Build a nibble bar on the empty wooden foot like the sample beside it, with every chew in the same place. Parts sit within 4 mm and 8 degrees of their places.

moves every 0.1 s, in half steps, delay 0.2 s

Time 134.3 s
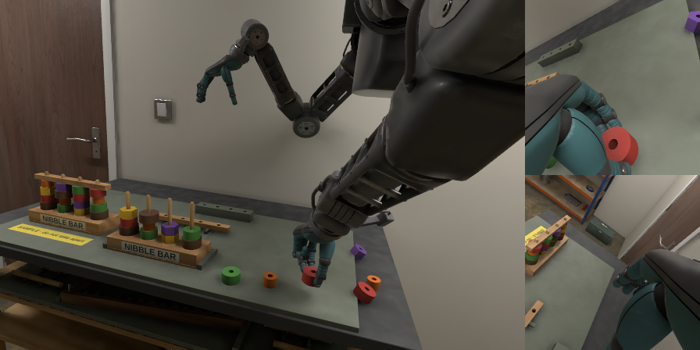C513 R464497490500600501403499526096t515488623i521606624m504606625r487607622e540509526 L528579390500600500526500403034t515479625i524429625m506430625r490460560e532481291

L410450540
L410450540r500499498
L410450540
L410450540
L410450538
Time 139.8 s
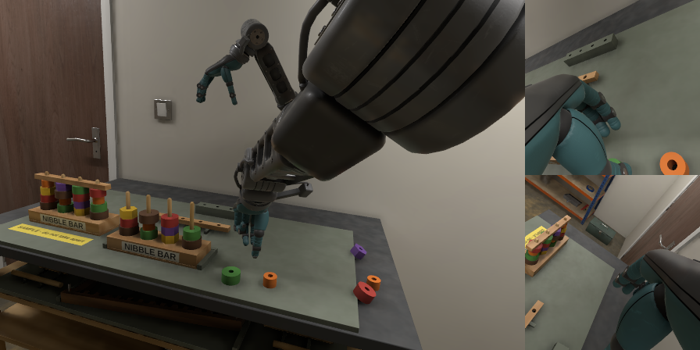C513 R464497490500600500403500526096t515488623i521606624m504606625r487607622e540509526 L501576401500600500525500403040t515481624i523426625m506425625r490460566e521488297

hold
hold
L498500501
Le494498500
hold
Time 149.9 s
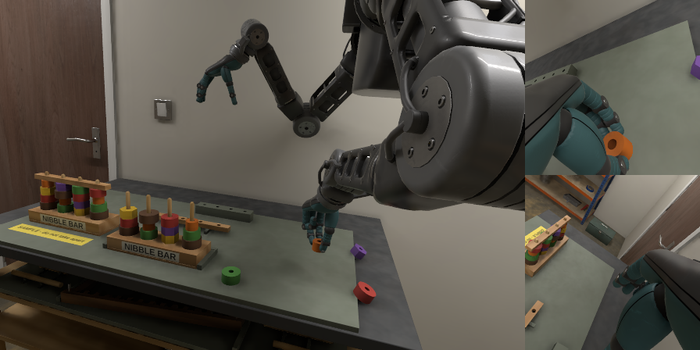C513 R464497490500600501403499526096t515488623i521606624m504606625r487607622e540509526 L535573412500600500525500403022t515473624i524436625m506435625r490459557e536500302

L390464520i498509497r500499499
L392464519t502481494i498510497m500510496
L392464519
L392464519t502480494i499510497
L389464518
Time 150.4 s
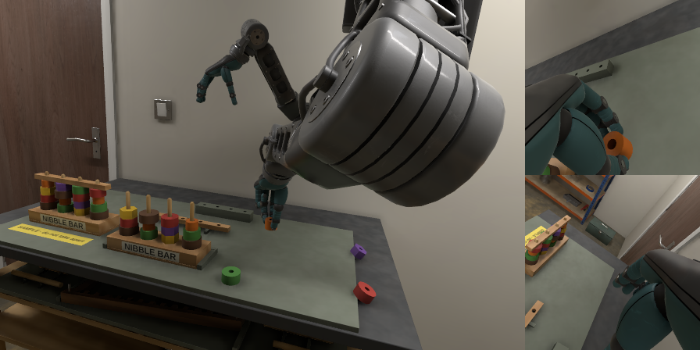C513 R464497490500600501403499526096t515488623i521606624m504606625r487607622e540509526 L506564417500600500525500403022t515472624i523436625m505435625r490457556e520498305

L390464520
L392464519
L392464519
L389466518
L389470518
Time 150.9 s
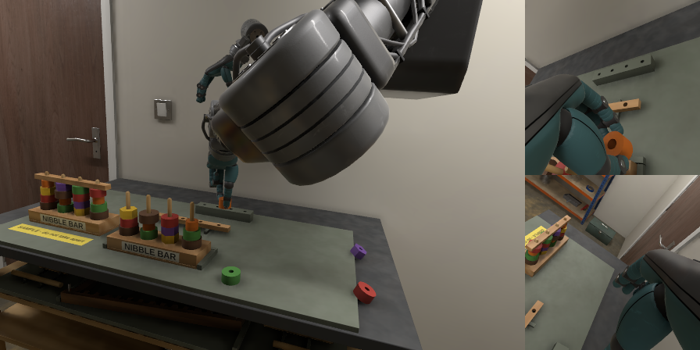C513 R464497490500600501403499526096t515488623i521606624m504606625r487607622e540509526 L478554422501600500525500403021t515472624i524436625m506435625r490457555e505497312

L388474521
L388478521
L386482521
L386486520
L389490518
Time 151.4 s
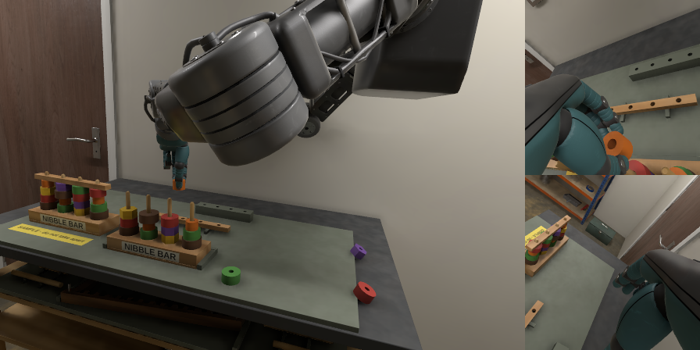C513 R464497490500600501403499526096t515488623i521606624m504606625r487607622e540509526 L449546427501600500525500403021t515472624i524436625m506435625r490457555e493497323

L396492518
L416496515498500501500
L440498510
L468500506
hold
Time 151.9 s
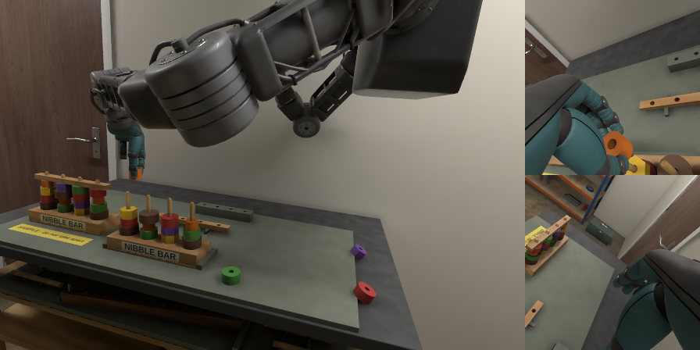C513 R464497490500600501403499526096t515488623i521606624m504606625r487607622e540509526 L421544431501600500525500403021t515472624i524436625m506435625r490457555e482495339

L499502498
hold
L502504499
L502516499503498501500
L503532497
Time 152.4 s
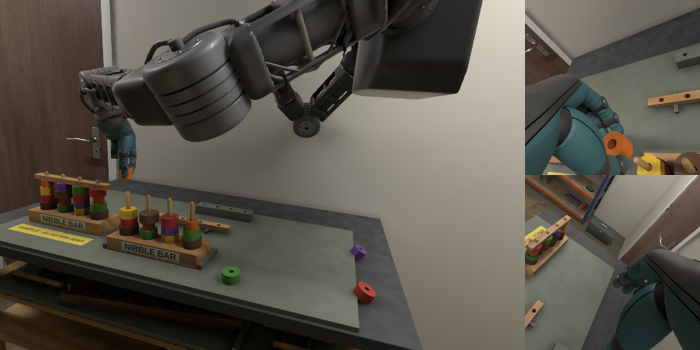C513 R464497490500600501403500526096t515488623i521606624m504606625r487607622e540509526 L417544432501600500525499403021t515472624i524436625m506435625r490457555e480495342

L502540495
L501538497
L500534500
L501532502
L501538502
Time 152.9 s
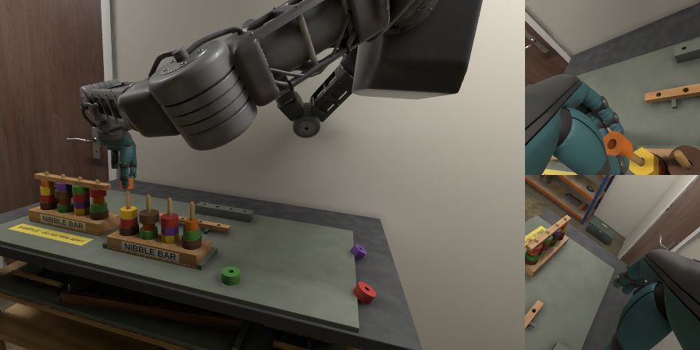C513 R464497490500600501403500526096t515488623i521606624m504606625r487607622e540509526 L418551431501600501526501404021t515472624i524436625m506435625r490457555e482497342

L503550501t502485496i498508498m500508497e505510509
L502548499t501495499i499503499m500503499
L500536500t500501500i500499500m500499500
L500520500t500503500i500497500m500497500
Lt500504500i500495500m500495500
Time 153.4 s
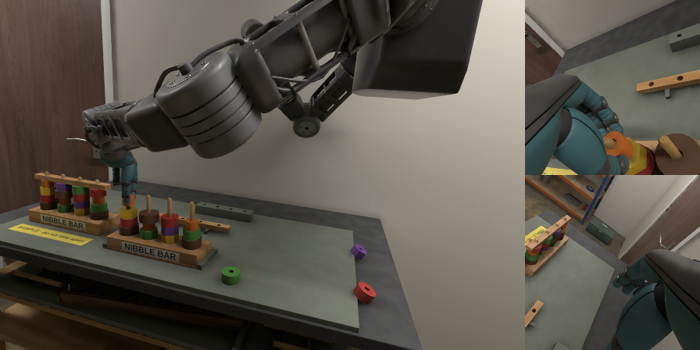C513 R464497490500600501403500526096t515488623i521606624m504606625r487607622e540509526 L418562431501600501526500404022t516473624i523435625m505435625r490457555e484500345

L500500500t500508500i500491500m500491500r500502504
Lt500505500i500493500r500501505
Lm501496500r500500506
Lr500501506
L500484500
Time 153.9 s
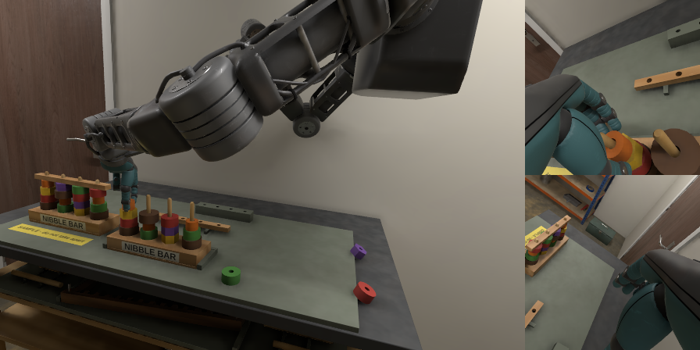C513 R464497490500600501403500526096t515488623i521606624m504606625r487607622e540509526 L418565432501600501526501404039t515481624i524426625m506426625r490458559e484501346

L500464500t500502500i500498500m500498500r500501503
L517440500501500502500t500503500i500497500m500497500
L544426503
L578442503500502504500
L602470504502504510500
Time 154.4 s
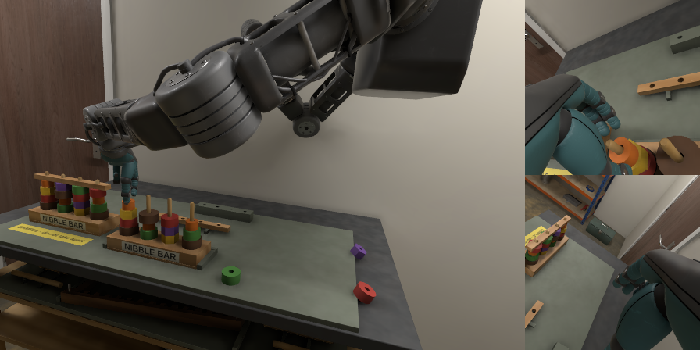C513 R464497490500600501403499526096t515488623i521606624m504606625r487607622e540509526 L419558432500600501526501404044t515482624i524424625m506424626r490459565e484499343

L618494507502506510500
L621502508502506510500
L619506509501504508500
L620510506503504507500r500500501
L618514507503504507500
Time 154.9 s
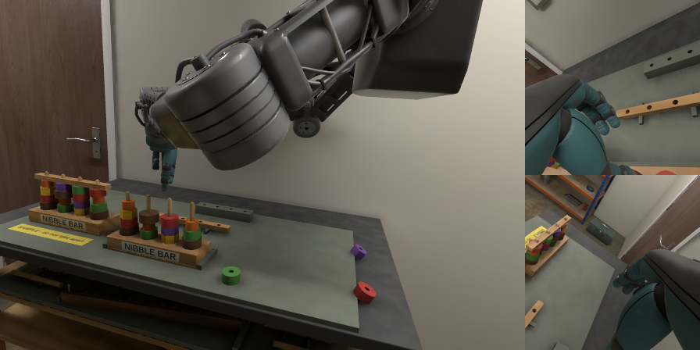C513 R464497490500600500403500526096t515488623i521606624m504606625r487607622e540509526 L444550433492600502523503403046t515484624i524423625m506422626r490459565e492500329

L617518505501504508500
L617522505502504510500
L617526505502506512500
L616530508502506512500e556528490
L614530508502504512500
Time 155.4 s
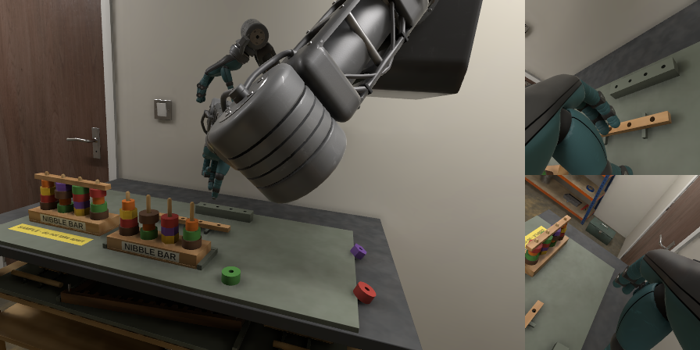C513 R464497490500600500403500526096t515488623i521606624m504606625r487607622e540509526 L475554435484599503519507402046t515484624i524423625m506422626r490459566e505506321

L614532506502504512500
L613534504500504511500
L611534505500504511500
L612534507502504510500
L615534506502504510500
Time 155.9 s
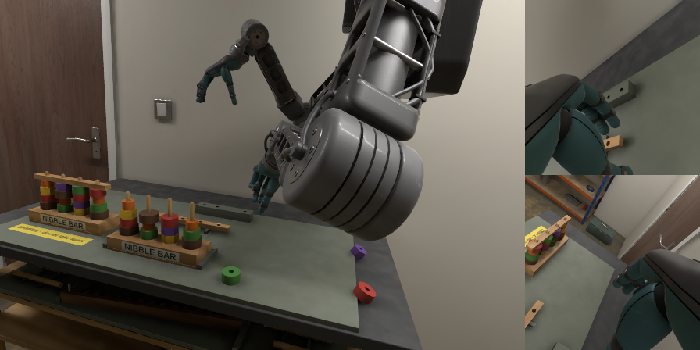C513 R464497490500600500403500526096t515488623i521606624m504606625r487607622e540509526 L505562437474596506514510402046t515484624i524423625m506422626r490459566e522513320

L614534506502506512500
L614534506502506512500e576508508
L613536504502504510500e574506509
L613534504502504510500e575504512
L614534506502504510500e572502516
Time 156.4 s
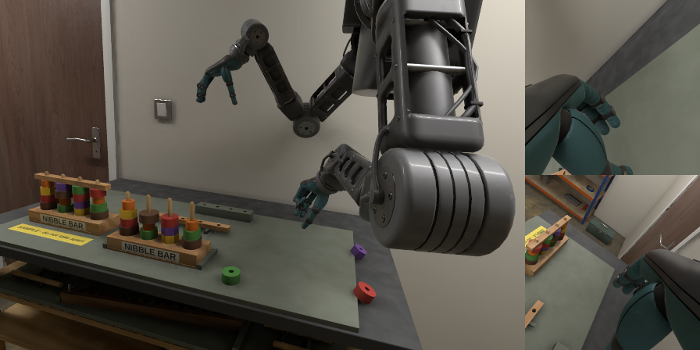C513 R464497490500600500403500526096t515488623i521606624m504606625r487607622e540509526 L534571439465593508509512401046t515484624i524423625m506422626r490459566e544518321

L609534506502504510500
L607532507502504510500
L591526504502504510500
L568520504501504508500
L535512502
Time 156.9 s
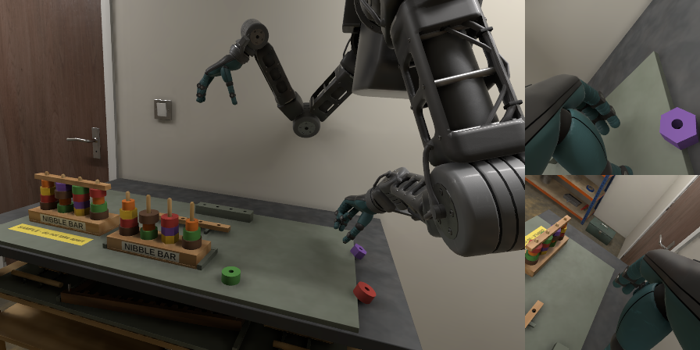C513 R464497490500600500403500526096t515488623i521606624m504606625r487607622e540509526 L563580440457590511505514401046t515484624i524423625m506422626r490459566e562518325

L515506501
hold
hold
hold
hold
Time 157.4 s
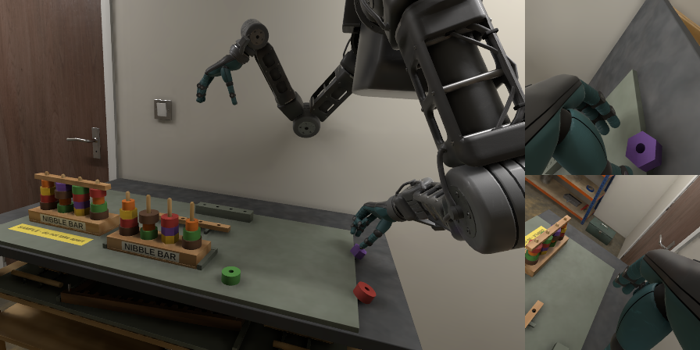C513 R464497490500600501403500526096t515488623i521606624m504606625r487607622e540509526 L573583441454588512502515401046t515484624i524423625m506422626r490459566e567518328

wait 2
L497502499
hold
L500500500
hold
L503504501
L506522500
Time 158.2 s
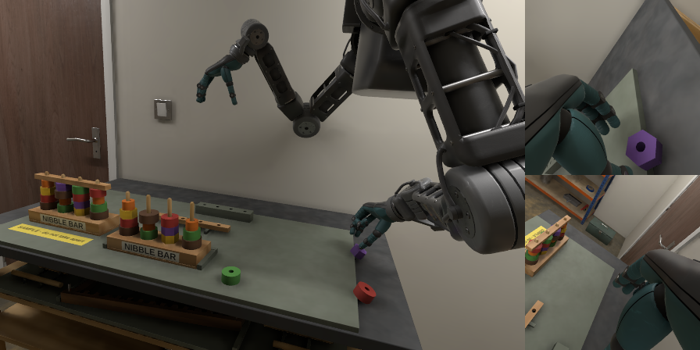C513 R464497490500600501403500526096t515488623i521606624m504606625r487607622e540509526 L572583441454588512502515401046t515484624i524423625m506422626r490459566e567518328

L509536501t500495500i500505500m500505500
L506542500
L503538501t500495500i500505500m500506500
L500522500t500496500i500505500m500506500
Lt500496500i500505500m500506500
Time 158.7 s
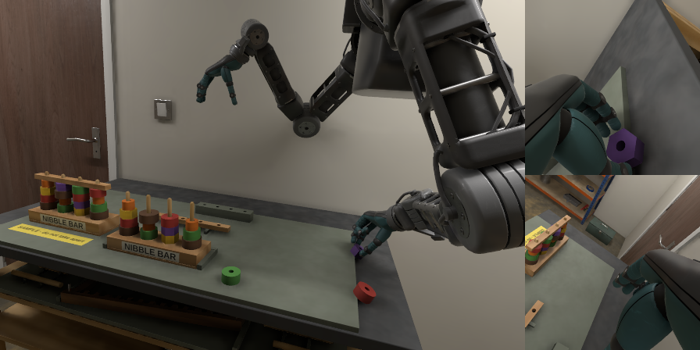C513 R464497490500600501403500526096t515488623i521606624m504606625r487607622e540509526 L574590441454588512502514401038t515480624i524427625m506427626r490459566e567519330

Lt500501500i500505500m500501500
Lt500495499i500502499m500503498r500500499
Lt501486497i499505498m500507497r500500497
Lt502477495i499508498m499510497
L502500499t502478494i499509498m499510497r500500497
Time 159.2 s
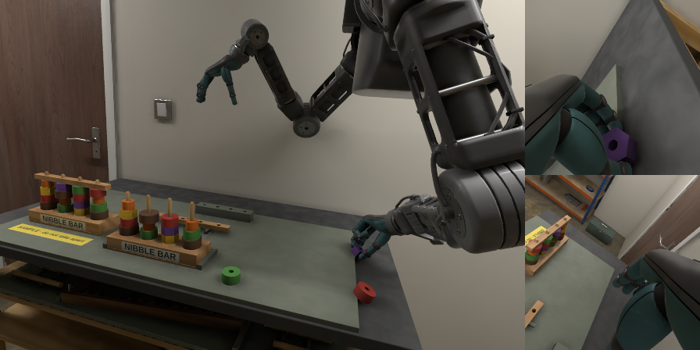C513 R464497490500600501403500526096t515488623i521606624m504606625r487607622e540509526 L574592441454588512502515401033t515479624i524431625m506431625r490459566e567520331

Li499510498m499511497r500500497
Lt501479494i499511497r500500497
Lr500500497
Lm500511496r500500497
hold
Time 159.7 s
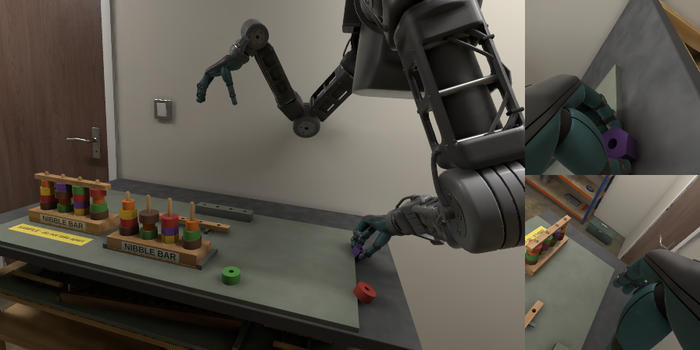C513 R464497490500600501403500526096t515488623i521606624m504606625r487607622e540509526 L574592441454588512502515401031t516477624i524431625m506431626r490459561e567520331

L498486501r500499498
L494466502e494496489
L468452499499498496500
L432448496500496494500r500499499
L403454492499496492500
L392462492498496490500
